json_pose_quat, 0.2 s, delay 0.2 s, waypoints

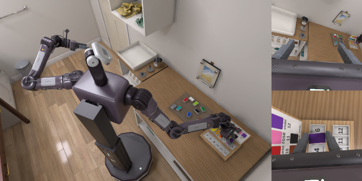R 245 -806 74, -23 -51 -83, -91 41 0, 44. L 371 366 543, 57 -66 -48, -56 -75 36, 110. Base. Camera -377 -484 1260, 53 34 -78, 41 -90 -11
{"right": {"position": [0.245, -0.806, 0.074], "rotation": [0.244, 0.518, -0.805, 0.157], "gripper": 0.044}, "left": {"position": [0.371, 0.366, 0.543], "rotation": [0.304, 0.841, -0.186, 0.408], "gripper": 0.110}, "base": [0.000, 0.000, 0.000]}

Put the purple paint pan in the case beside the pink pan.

{"right": {"position": [0.231, -0.832, 0.054], "rotation": [0.256, 0.479, -0.827, 0.146], "gripper": 0.040}, "left": {"position": [0.371, 0.367, 0.543]}, "base": [0.000, 0.000, 0.001]}
